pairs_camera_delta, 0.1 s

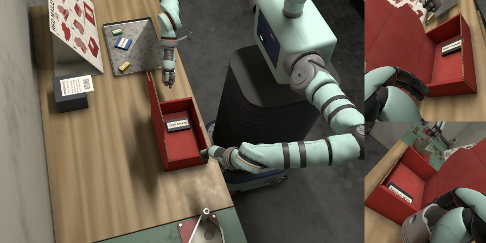R -47 -161 1388, -7 60 80, -3 80 -60, 47, tips 13 13 105, 18 77 108, 4 68 105. L 102 131 1183, -6 53 84, 80 53 -28, 48, tips 13 -9 105, 18 -70 105, 3 -70 105. Base. Camera 1216, 6 -53 -85

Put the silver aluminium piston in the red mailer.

R: position x=+11 y=+48 z=-28 rotation rx=-0.4 ry=+0.2 rz=+0.6 grip=-15 thumb thumb_x=+0 thumb_y=+17 thumb_z=-3 index index_x=+0 index_y=-1 index_z=+0 middle middle_x=+0 middle_y=-9 middle_z=-2 | L: position x=+0 y=+0 z=+0 rotation rx=+0.0 ry=+0.0 rz=+0.0 index index_x=+0 index_y=+0 index_z=+0 middle middle_x=+0 middle_y=+0 middle_z=+0 | base forward=+0 left=+0 turn_left=+0.0
